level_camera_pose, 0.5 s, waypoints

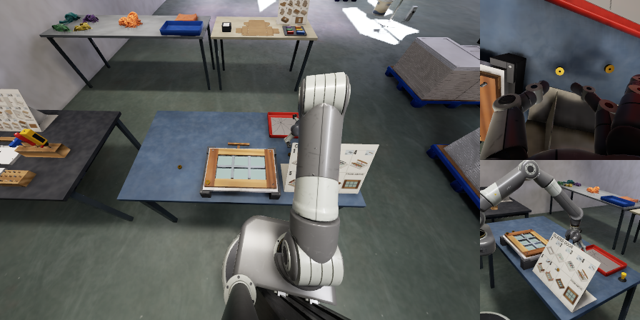R 331 761 609, 0 100 0, 98 1 22, 40, tips 0 -33 176, 30 124 157, 0 31 178, -30 124 157. Base. Head 11 57. Camera 1680, 0 84 54, 100 0 0
R583690402500600500598501522040t500500500i500500500m500500500r500500500 B500500500 E500500

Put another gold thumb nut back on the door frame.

R583707402500600500598500522040m500501500
